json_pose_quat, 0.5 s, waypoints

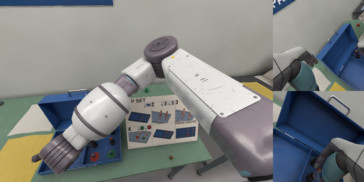R 470 188 94, 5 -2 -100, 99 -11 5, 5, tips 21 44 153, 30 69 154, 6 69 154. L 487 496 357, 1 1 -100, -90 44 -1, 119, tips 22 14 152, 30 -130 154, 6 -130 154. Base. Head -10 42. Camera 198 -15 649, 73 -13 -67, -17 -98 0
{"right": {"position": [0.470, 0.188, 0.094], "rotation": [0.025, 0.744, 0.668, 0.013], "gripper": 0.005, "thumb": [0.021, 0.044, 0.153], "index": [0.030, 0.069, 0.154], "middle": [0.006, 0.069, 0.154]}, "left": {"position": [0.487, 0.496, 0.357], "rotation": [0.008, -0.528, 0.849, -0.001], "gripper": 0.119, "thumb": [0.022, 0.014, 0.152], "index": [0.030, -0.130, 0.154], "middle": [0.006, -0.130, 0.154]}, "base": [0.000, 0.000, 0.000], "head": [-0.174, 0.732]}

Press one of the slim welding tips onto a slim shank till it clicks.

{"right": {"position": [0.470, 0.188, 0.095], "rotation": [0.024, 0.744, 0.668, 0.012], "gripper": 0.000, "thumb": [0.021, 0.058, 0.148], "index": [0.029, 0.060, 0.151], "middle": [0.006, 0.063, 0.151]}}
